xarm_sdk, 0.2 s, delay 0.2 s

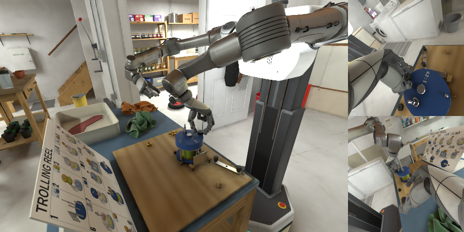R 538 -292 213, -71 41 -57, 50 87 0, 21, tips 15 24 122, 17 77 124, 7 47 80, -11 43 71. L 491 49 133, 0 1 -100, 83 -55 0, 26, tips 15 -29 133, 26 -71 135, 6 -72 135, -11 -46 61. Base. Camera 852 558 498, -39 -82 -43, -89 45 -4
right.set_servo_cartesian([537.9, -292.0, 212.9, 179.8, -55.0, 150.3])
right.set_gripper_position(175)
right.move_thumb(15.4, 24.5, 122.0)
right.move_index(16.9, 77.1, 123.8)
right.move_middle(6.7, 47.1, 79.9)
right.move_ring(-10.9, 43.3, 71.3)
left.set_servo_cartesian([491.0, 49.4, 133.4, 180.0, -0.5, 56.4])
left.set_gripper_position(215)
left.move_thumb(15.1, -29.2, 133.4)
left.move_index(26.1, -71.4, 135.4)
left.move_middle(6.3, -71.8, 135.0)
left.move_ring(-10.7, -46.2, 61.3)
base.move(0.0, 0.0, 0.0)

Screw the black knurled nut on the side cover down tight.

right.set_servo_cartesian([537.3, -292.0, 211.7, 179.9, -55.0, 150.2])
right.move_thumb(15.9, 24.3, 122.1)
right.move_index(17.0, 77.4, 123.8)
right.move_middle(6.7, 47.1, 80.0)
right.move_ring(-10.9, 43.9, 71.2)
left.set_servo_cartesian([490.6, 50.9, 132.3, 179.8, 0.0, 102.7])
left.set_gripper_position(235)
left.move_thumb(15.3, -28.6, 133.9)
left.move_index(26.1, -72.7, 135.4)
left.move_middle(6.3, -73.2, 135.1)
left.move_ring(-10.7, -43.6, 70.0)
